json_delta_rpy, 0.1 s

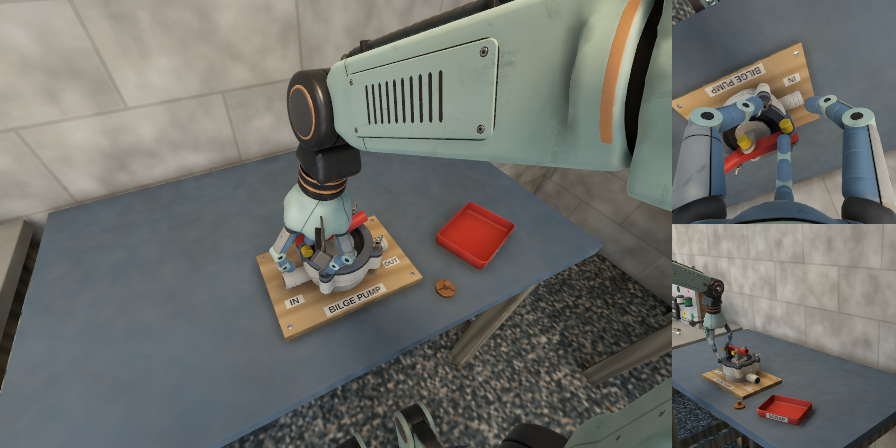R 338 96 158, 7 14 -99, 76 63 14, 56, tips 0 -36 147, 31 18 147, -31 18 147. Base. Camera 55 178 546, 62 -28 -73, -41 -91 0

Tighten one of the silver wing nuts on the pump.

{"arm": {"position": {"x": 0.5, "y": 5.8, "z": 3.4}, "rotation": {"roll": 1.2, "pitch": -1.2, "yaw": 3.7}}}
